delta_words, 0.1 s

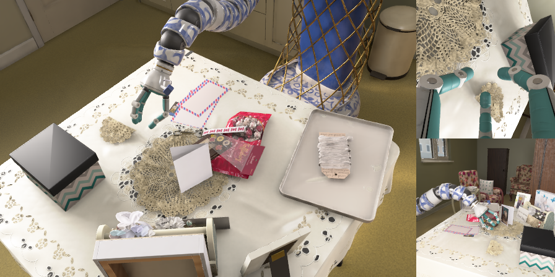R -262 780 798, -45 67 -59, -89 -38 24, 41, tips 0 -29 147, 25 14 146, -25 14 146. Camera 870, -7 74 67, 100 9 0

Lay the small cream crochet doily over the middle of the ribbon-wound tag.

R left 64 down 32 away 8 tipnear 1 cw 3 open 1i500500500m500500500
